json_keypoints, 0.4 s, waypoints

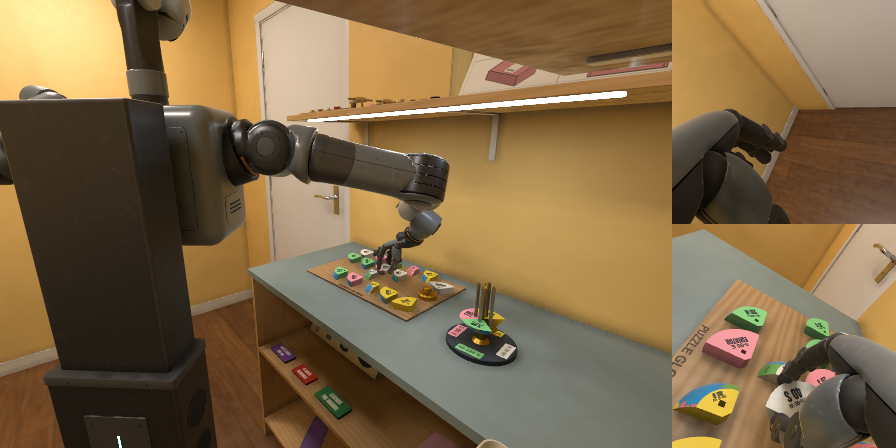R 454 -491 69, -1 12 -99, 84 54 6, 61, tips 18 45 120, 28 92 125, 6 153 101, -17 93 121. L 416 443 408, 0 -1 -100, -100 -1 0, 96, tips 17 13 122, 29 -106 123, 6 -107 125, -18 -107 121. Base. Camera -580 -383 495, 97 6 -25, 6 -100 -1
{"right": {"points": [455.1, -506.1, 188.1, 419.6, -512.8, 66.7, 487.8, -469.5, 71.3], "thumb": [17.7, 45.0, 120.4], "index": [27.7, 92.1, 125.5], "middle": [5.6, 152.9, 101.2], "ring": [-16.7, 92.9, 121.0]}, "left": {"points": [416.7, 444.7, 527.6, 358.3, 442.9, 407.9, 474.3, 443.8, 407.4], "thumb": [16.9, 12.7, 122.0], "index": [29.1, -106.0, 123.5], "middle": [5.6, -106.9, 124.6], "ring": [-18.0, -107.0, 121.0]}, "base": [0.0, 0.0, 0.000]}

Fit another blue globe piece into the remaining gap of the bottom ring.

{"right": {"points": [421.3, -527.0, 209.7, 392.4, -519.4, 88.9, 456.9, -507.3, 92.1], "thumb": [19.2, 52.5, 117.7], "index": [26.8, 83.5, 125.8], "ring": [-16.4, 92.7, 121.0]}, "left": {"points": [416.6, 444.8, 527.6, 358.2, 443.0, 407.9, 474.2, 443.9, 407.4]}}
